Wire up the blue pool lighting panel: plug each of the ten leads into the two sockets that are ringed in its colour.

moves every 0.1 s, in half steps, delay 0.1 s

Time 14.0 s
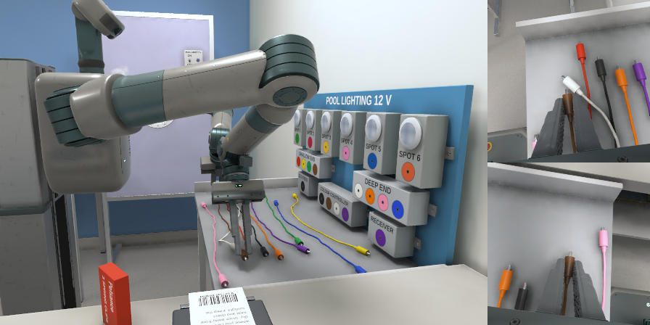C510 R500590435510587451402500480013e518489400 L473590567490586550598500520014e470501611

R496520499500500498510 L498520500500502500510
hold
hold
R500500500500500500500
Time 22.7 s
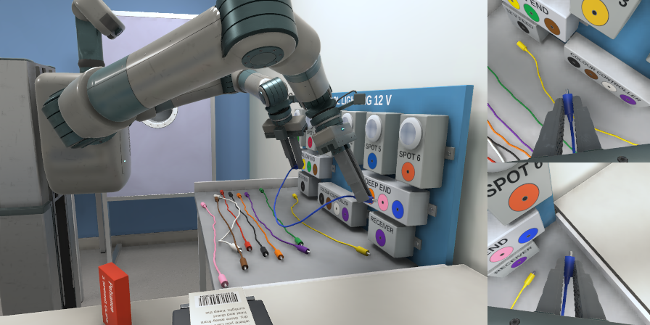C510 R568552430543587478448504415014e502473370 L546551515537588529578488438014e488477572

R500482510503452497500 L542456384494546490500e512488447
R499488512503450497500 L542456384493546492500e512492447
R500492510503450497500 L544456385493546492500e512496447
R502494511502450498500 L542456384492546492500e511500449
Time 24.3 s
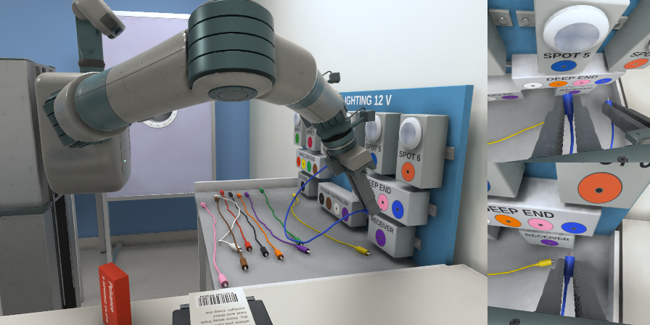C510 R575562436548586518520509402014e495485355 L569538464554584488519474405014e493479548

hold
hold
hold
hold
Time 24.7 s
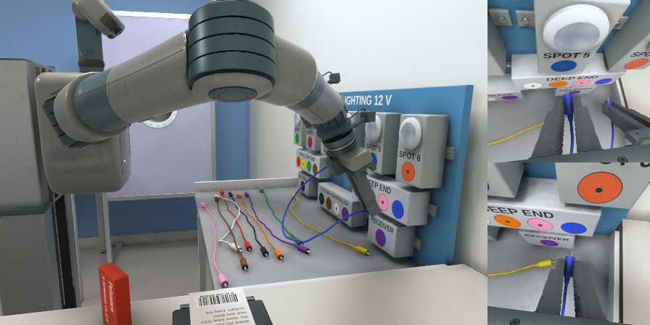C510 R575562436548586518520509402014e495485355 L569538464554584488519474405014e493480548

L495498503
hold
hold
hold
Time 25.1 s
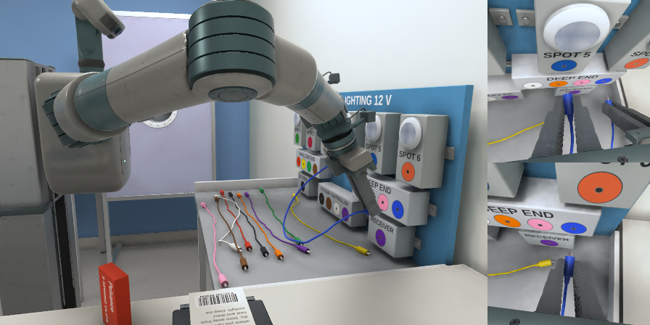C510 R575562436548586518520509402014e495485355 L569538464554584488519474405014e493480548

hold
R500498502 L500496502
R509498504 L509496504
R523498507 L523496507
R539498510e522496529 L539498509
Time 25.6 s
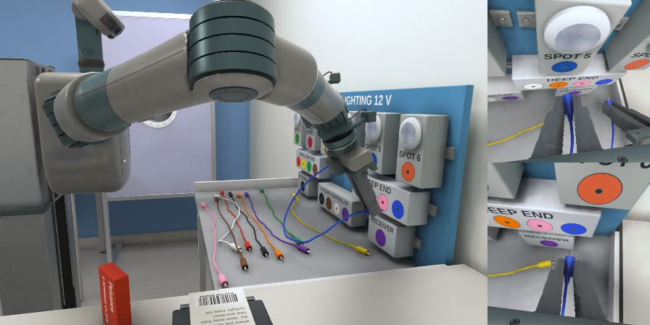C510 R576562436548586518520509402014e496485356 L570538464554584488520474405014e493480547

R549498511 L549498511
R546498512 L547498510500500498500
R541498509498500498500 L541498511
R533496509501500496500 L533498509501500494500
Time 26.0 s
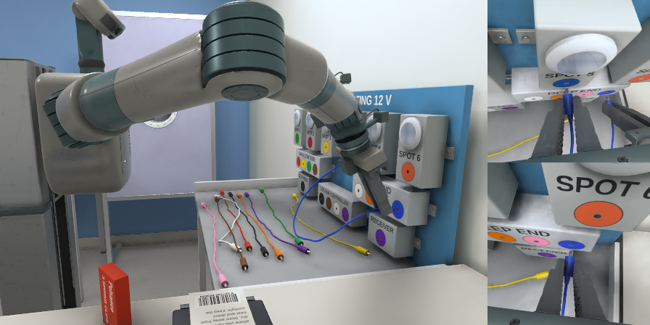C510 R584563438548586517520509402014e500484361 L578538466554584488519474405014e494482545

R531496509502500492500 L529498508502498492500
R533498509503502488500 L533498509501496488500
R541500509503502484500 L539500509501496486500
R539498509 L539500509
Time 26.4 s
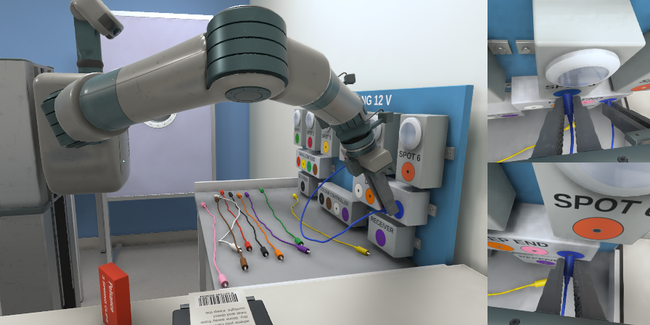C510 R587563438550585518520509402014e501485363 L581538466556582490520475405014e494483543

R533498507501500494500 L535498510500500492500
R533496507500500498500 L533498507498500498500
R533496507500500500500 L533496507498502500500
hold
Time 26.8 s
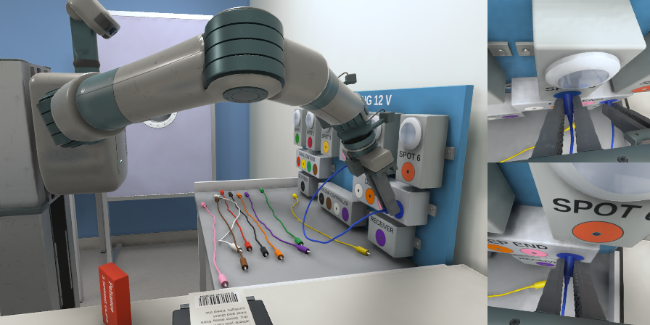C510 R587562438548586517520509402014e502485364 L581538466554584489520475405014e494484541

hold
R533498507
hold
hold
